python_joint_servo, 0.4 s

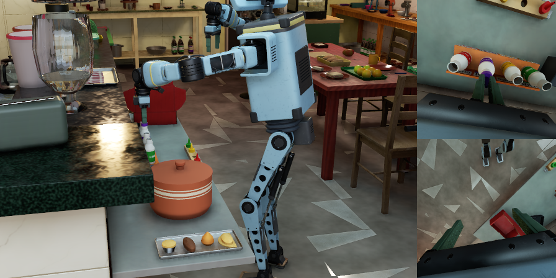R joints 100 41 -62 113 -80 115 -105, 388 -189 420, 0 1 -100, 0 100 1, 110. L joints 95 66 -97 91 -93 78 -120, 461 446 188, 0 0 -100, -58 82 0, 10. Torso joints 503. Base. Camera -724 2491 917, 37 -87 -33, -92 -39 0
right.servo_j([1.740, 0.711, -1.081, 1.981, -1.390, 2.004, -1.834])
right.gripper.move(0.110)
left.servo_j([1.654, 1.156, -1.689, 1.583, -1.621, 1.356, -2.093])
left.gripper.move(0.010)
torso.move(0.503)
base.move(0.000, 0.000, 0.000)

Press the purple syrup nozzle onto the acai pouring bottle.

right.servo_j([1.737, 0.711, -1.083, 1.979, -1.392, 2.003, -1.836])
left.servo_j([1.648, 1.153, -1.691, 1.578, -1.622, 1.351, -2.095])
left.gripper.move(0.000)
